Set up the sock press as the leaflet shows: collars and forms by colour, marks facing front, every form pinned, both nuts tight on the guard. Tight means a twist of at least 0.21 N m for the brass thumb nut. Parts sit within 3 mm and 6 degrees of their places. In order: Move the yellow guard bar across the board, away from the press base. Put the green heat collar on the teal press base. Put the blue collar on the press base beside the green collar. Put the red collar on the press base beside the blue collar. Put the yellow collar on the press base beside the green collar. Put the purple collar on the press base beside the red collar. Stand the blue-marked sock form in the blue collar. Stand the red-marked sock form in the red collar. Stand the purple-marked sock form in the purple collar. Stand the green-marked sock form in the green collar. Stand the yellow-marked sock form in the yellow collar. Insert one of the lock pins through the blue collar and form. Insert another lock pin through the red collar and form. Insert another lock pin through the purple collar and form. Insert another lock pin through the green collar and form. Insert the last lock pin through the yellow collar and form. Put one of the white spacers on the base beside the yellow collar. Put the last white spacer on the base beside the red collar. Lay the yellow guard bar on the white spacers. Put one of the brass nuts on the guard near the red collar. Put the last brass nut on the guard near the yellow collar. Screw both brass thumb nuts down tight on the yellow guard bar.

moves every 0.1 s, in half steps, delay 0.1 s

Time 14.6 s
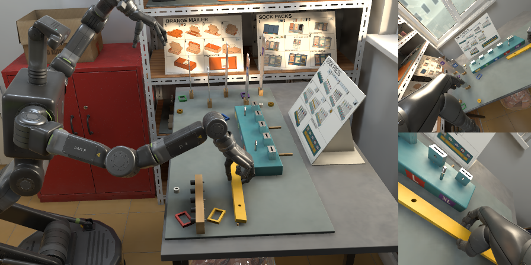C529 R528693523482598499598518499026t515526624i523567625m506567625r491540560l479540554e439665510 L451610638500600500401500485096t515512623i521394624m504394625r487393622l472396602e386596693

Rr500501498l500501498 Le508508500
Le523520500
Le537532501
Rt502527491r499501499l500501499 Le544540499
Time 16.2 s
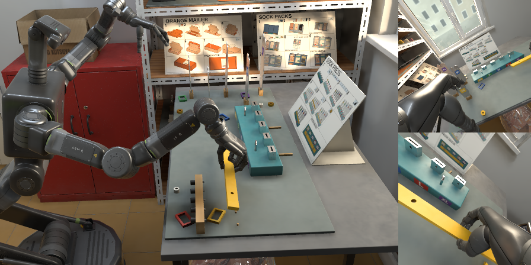C529 R520679522483599499599517499026t515526624i523567625m506567625r490542556l478542551e438663504 L452619656524595481403523495096t515512623i521394624m504394625r487393622l472396602e378624715

R449458488
R472476494 L499500501
hold
hold
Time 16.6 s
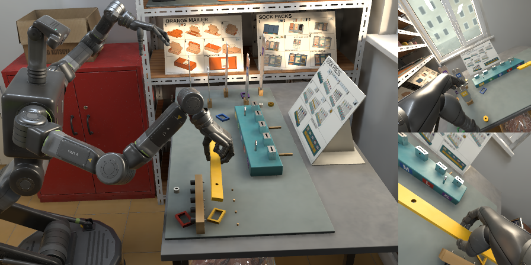C529 R510671520483599499599517499026t515526624i523567625m506567625r490542556l478542551e435664499 L453621661530592476405530497096t515512623i521394624m504394625r487393622l472396602e371631719

hold
hold
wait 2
R497496497 L496496499
hold
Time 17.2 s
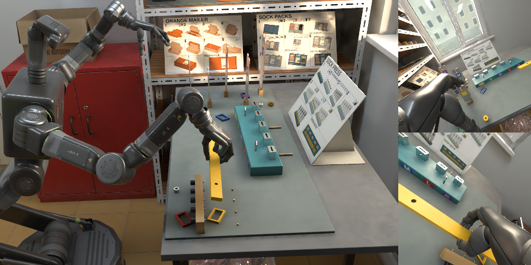C529 R510670520482598499598518499026t515526624i523567625m506567625r490542556l478542551e435664499 L453621661530592476405530497096t515512623i521394624m504394625r487393622l472396602e371631719

L496496499
hold
hold
R497492500 L496492499
R497480500e499482504 L494480497e513500496
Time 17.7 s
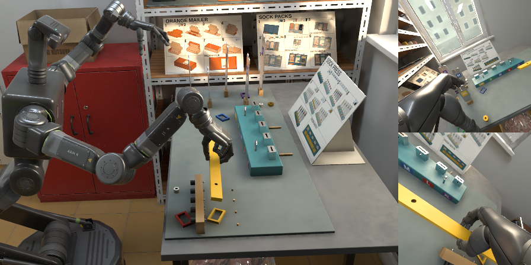C529 R510670520482598499598518499026t515526624i523567625m506567625r490542556l478542551e435664499 L452621661530592476405530497096t515512623i521394624m504394625r487393622l472396602e371631719

R496462499501500499500e494464508 L493464498500502497500e516492493
R496444499e491446514 L493450498e513480490
R494436500e491438520 L493440501e513468487
R496436501e493436521 L494438500e514462486
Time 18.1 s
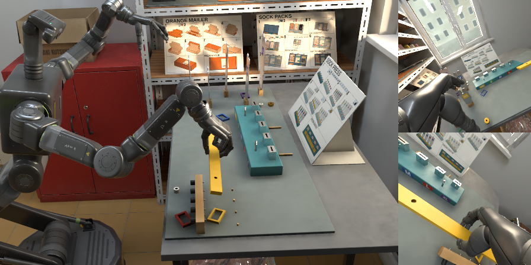C529 R510663519483599500599517499026t515526624i523567625m506567625r490542556l478542551e434658500 L451614661531592475405531498096t515512623i521394624m504394625r487393622l472396602e373629718

R497446500e491440517 L499448499e507464487
R500454500e488444514 L500456500e503464489
R499456499499500499500e490444513 L500456500e502464490
R499450499e488442514 L497452500e502460490
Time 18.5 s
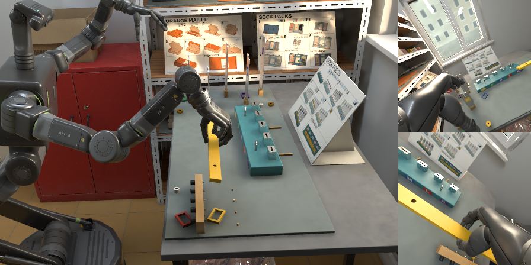C529 R510653520483598500598517499026t515526624i523567625m506567625r490542556l478542551e433647503 L451604661531592475405531498096t515512623i521394624m504394625r487393622l472396602e374622716

R497448500e490440515 L499450499e503458489
R499450501e491438514 L499452499e502458490
R499452501500500500500e491438514 L500452500e503460489
R500452500e493438515 L500452500e503460489
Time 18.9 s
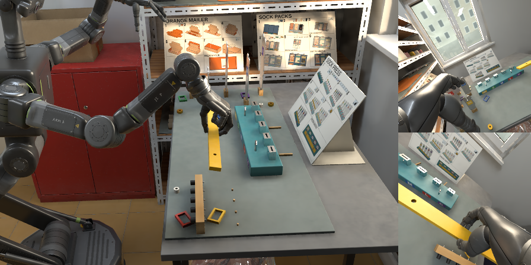C529 R510644520483599500599517499026t515526624i523567625m506567625r490542556l478542551e430635505 L451595660531592475405531498096t515512623i521394624m504394625r487393622l472396602e374614714

R500448500e493436515 L501448501e507460487
R499450499500500500500e493438515 L500452500500498500500e507460487
R499460501e493444515 L500460500e506466489
R499474499e494460514 L500474500e506478492
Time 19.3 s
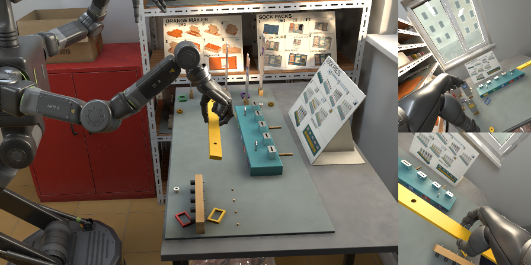C529 R510635520483599500599517499026t515526624i523567625m506567625r490542556l478542551e429624508 L452586661531592475405531498096t515512623i521394624m504394625r487393622l472396602e375606712

Re498482510 L500488500499500501500e510496493
R500496500500500500500
R499498501
R497492500500500500500
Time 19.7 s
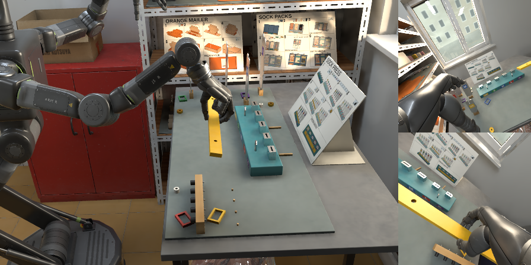C529 R511634520482598500598518499026t515526624i523567625m506567625r490542556l478542551e428620510 L453585661530592475405530497096t515512623i521394624m504394625r487393622l472396602e376605711

hold
hold
R487512524500500497500
R477534551
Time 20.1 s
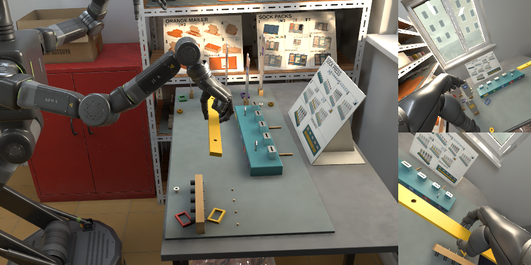C529 R510634520482598500598518499026t515526624i523567625m506567625r490542556l478542551e428620510 L452584661530592475405530497096t515512623i521394624m504394625r487393622l472396602e376604711

R463560583500498494500
R458570600500498492500
R452578611502498490500
R450580612502500490500
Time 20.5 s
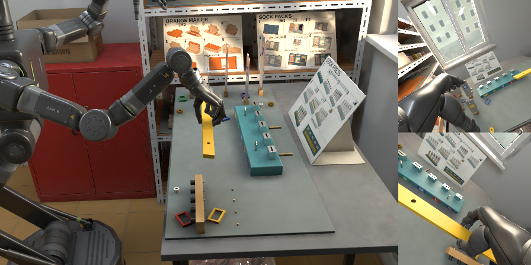C529 R505643532486599499599514500026t515526624i523567625m506567625r490542556l478542551e425633512 L452584661530592475405530497096t515512623i521394624m504394625r487393622l472396602e376604711

R450580612500500492500
R450582612500498492500
R450584615500498492500
R450582612502498490500
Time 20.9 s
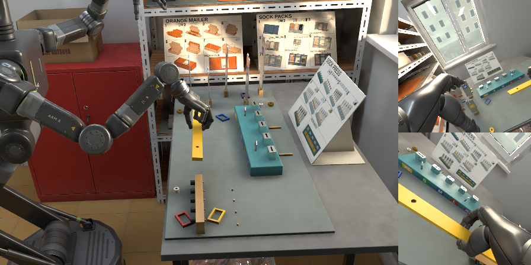C529 R496661557493600499600507501026t515526624i523567625m506567625r490542556l478542551e419649518 L452584661530592475405530497096t515512623i521394624m504394625r487393622l472396602e376604711

R450582612502498490500e467550535
R452580608502498490500e474536525
R458578597502500493500e477530525
R465574579502500493500
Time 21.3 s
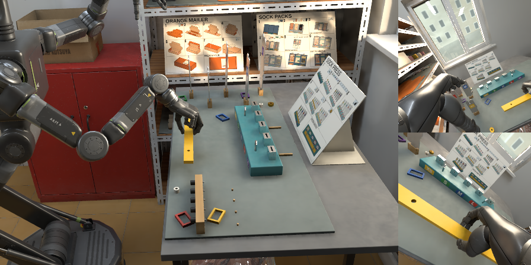C529 R487677578500600500600500502026t515526624i523567625m506567625r490542556l478542551e412659525 L452584661530592475405530497096t515512623i521394624m504394625r487393622l472396602e376604711

R477566548
R488558520
R497544500
R499532496
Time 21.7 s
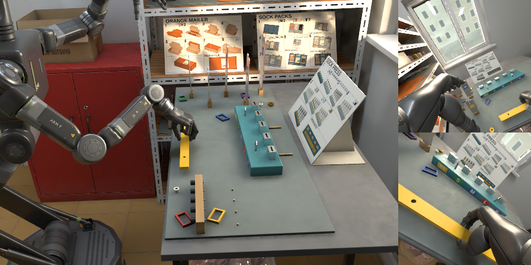C529 R483690587502600500600498501026t515526624i523567625m506567625r490542556l478542551e408664529 L452584661530592475405530497096t515512623i521394624m504394625r487393622l472396602e376604710

R497516497
hold
hold
R499496499
hold
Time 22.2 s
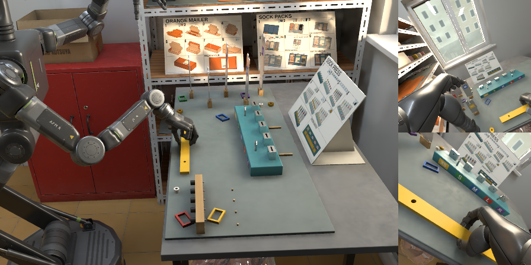C529 R483694587502600500600498501026t515526624i523567625m506567625r490542556l478542551e406666529 L452584661530592475405530497096t515512623i521394624m504394625r487393622l472396602e376604710

hold
R500496497
hold
hold
R500496497
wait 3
Lm500501500
Li498500500m500515500r500508501l500501501
Li496500500m500547485r500538496l502520507
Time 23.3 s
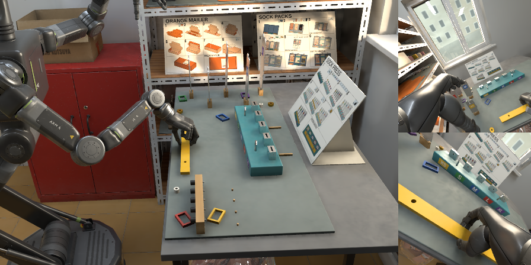C529 R484694587502600500600498501026t515526624i523567625m506567625r490542556l478542551e406666529 L452584661530592475405530497096t515512623i521394624m504395625r487393622l472396602e376604710

Li495500500m501555465r502563471l505552498
Lm502541453r502553450l507562471
Li498500500m502517464r502526452l505541452
Lm501505483r501505473l502514462
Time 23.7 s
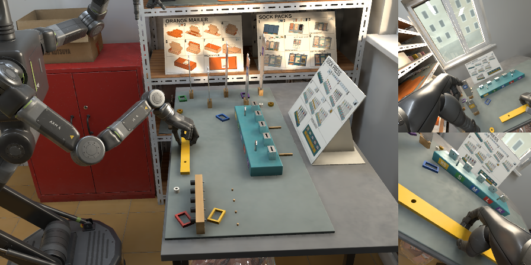C529 R484694587502600500600498501026t515526624i523567625m506567625r490542556l478542551e406666529 L452584661530592475405530497073t515512623i516395624m505451592r489456594l477448600e376604710

Ll500500483
Lm500501499
Rt501514496i499493498m500493498 L501512501500494500500t500495501i500505501r500499499l501499498
Rt499500500i500499500m500499500 L507536510497482500500t500489501i500510501r500499499
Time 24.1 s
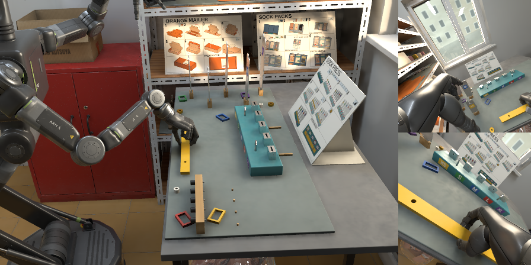C529 R484694587502600500600498501026t515526624i523567625m506567625r490542556l478542551e406666529 L452584661530592475405530497071t515512623i515395624m506457575r490460567l478462561e376604710

Rt500499500i500501500m500501500 L514568523494466503500t500486503i500514503m500500499r500499498l500499498
Rt500499500i500502500m500502500 L521592533491452503500t500498500i500503500r500500499l500500499
Rt500499500i500503500m500502500 L525608537489444503500t500495501i500506501
Rt500498500i500503500m500503500 L528616540489440503500t500481500i500519500m500500498r500500498l500500498
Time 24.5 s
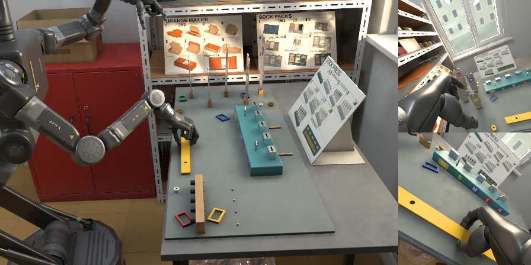C529 R484694587502600500600498502031t514523624i523569625m506569625r490542556l478542551e406666529 L456598666534592479408528473055t515502625i516406626m506457574r490460565l479461559e373609712

R499482496t501492500i500508500m500508500r500500503l501498502 L528618540489438503500t499500500i500501500m500500501r500500501l501500500
R499456496t501493500r500499504l500499503 L528620540489438503500t500506499i500492499m500500501r500500501l500500501
R488430479507500499500t501495500r500497504l501498505e513486470 L528620540487438504500e507544487
R468418447521500499500t500499500r500499505l500499504e495496429 L528618540487438504500e516542482
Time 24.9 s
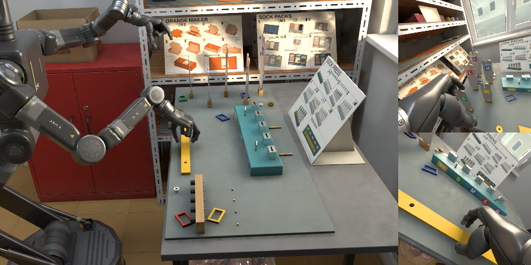C529 R484689586502600500600498502045t515516624i523577625m506577626r490542559l478541553e407665529 L462621675540591486425523437052t515499625i515408626m506457574r490460566l479461560e371619712

R450416414533500499500 L528618540489438503500
R441416399541498499500r500500504l500500502 L528618540489438503500
R443428407538498499500r500500502l500500502 L528618540489438503500
R454440424531498500500r500500502 L529620541489438505500
